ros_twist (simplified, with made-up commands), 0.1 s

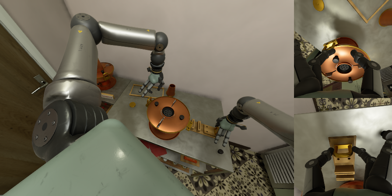R 663 -118 53, 0 1 -100, -92 -39 0, 46, tips 0 -33 146, 23 102 130, 0 31 147, -23 98 133. L 505 343 256, -1 -1 -100, 93 -36 0, 40, tips 0 30 145, 23 -102 129, 0 -28 147, -23 -103 129. Base. Head 43 49. Camera 114 55 727, 48 45 -75, 68 -73 0

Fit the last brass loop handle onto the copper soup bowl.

right_twist: {linear: {x: 0.000, y: 0.000, z: 0.000}, angular: {x: 0.00, y: 0.00, z: 0.00}}
right_gripper: {position: 0.030}
right_thumb: {thumb_x: 0.000, thumb_y: 0.091, thumb_z: -0.023}
right_index: {index_x: 0.000, index_y: -0.038, index_z: 0.026}
right_middle: {middle_x: 0.000, middle_y: -0.137, middle_z: -0.048}
right_ring: {ring_x: 0.000, ring_y: -0.032, ring_z: 0.031}
left_twist: {linear: {x: 0.000, y: 0.000, z: 0.000}, angular: {x: 0.00, y: 0.00, z: 0.00}}
left_gripper: {position: 0.040}
left_thumb: {thumb_x: 0.000, thumb_y: 0.000, thumb_z: 0.000}
left_index: {index_x: 0.000, index_y: 0.000, index_z: 0.000}
left_middle: {middle_x: 0.000, middle_y: 0.000, middle_z: 0.000}
left_ring: {ring_x: 0.000, ring_y: 0.000, ring_z: 0.000}
cmd_vel: {linear: {x: 0.000, y: 0.000}, angular: {z: 0.00}}
head: {pan: 0.00, tilt: 0.00}
